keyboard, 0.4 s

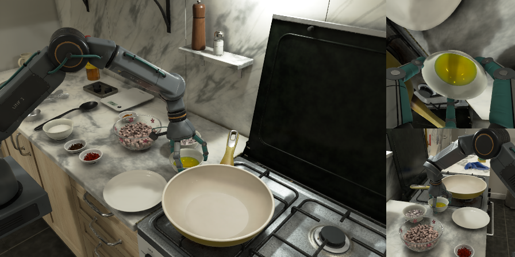R -19 651 907, 19 96 -21, 31 14 94, 101, tips 0 -59 147, 50 29 147, -51 30 147. Camera 702, 0 50 87, 100 0 0

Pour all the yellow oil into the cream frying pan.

> d9 r71 s25 e6 x15
